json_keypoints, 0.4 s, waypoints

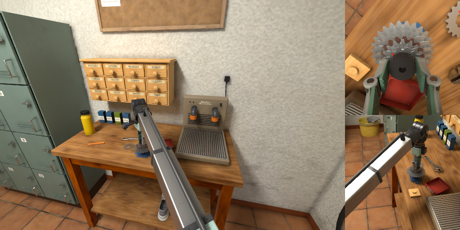R 732 533 106, 0 0 -100, 67 74 0, 39. Base. Camera 45 190 606, 89 20 -41, 22 -98 0
{"arm": {"points": [732.6, 533.5, 226.4, 712.7, 511.6, 106.4, 752.1, 555.3, 106.3]}, "base": [0.0, 0.0, 0.000]}

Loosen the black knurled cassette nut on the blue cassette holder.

{"arm": {"points": [732.4, 533.7, 226.4, 740.1, 510.0, 106.5, 724.7, 556.9, 106.4]}, "base": [-0.2, 0.0, 0.000]}
